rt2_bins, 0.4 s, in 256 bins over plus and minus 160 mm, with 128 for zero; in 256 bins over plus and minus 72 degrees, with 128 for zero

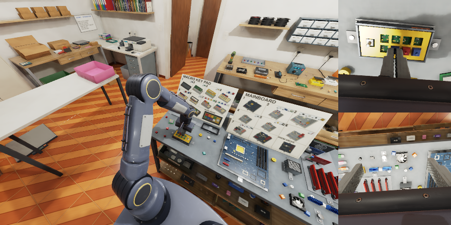R 315 -478 268, 0 0 -100, 0 100 0, 110. L 472 179 39, 0 0 -100, 1 100 0, 3. Base. Camera 42 40 695, 60 35 -71, 50 -86 0

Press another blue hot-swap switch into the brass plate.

0 127 128 128 128 128 128 0 128 128 123 128 128 128 255 128 128 128
